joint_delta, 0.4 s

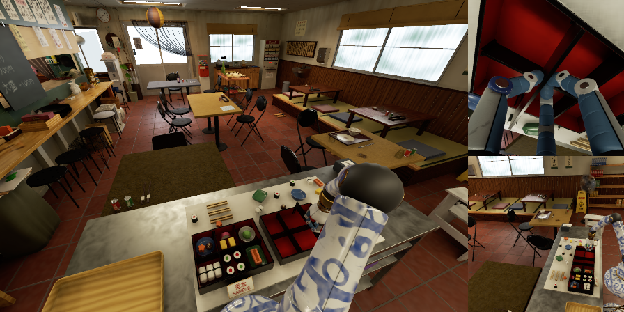R joints 62 36 12 103 -4 35 -138, 378 -375 898, 13 -3 -99, 2 100 -3, 2, tips 0 -12 146, 6 4 146, -6 5 146. Torso joints 555. Base. Camera 24 122 1599, 79 -27 -55, -32 -95 0

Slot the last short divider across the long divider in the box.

R460522473469474531536498t500511495i488492492m512492492 B500500500
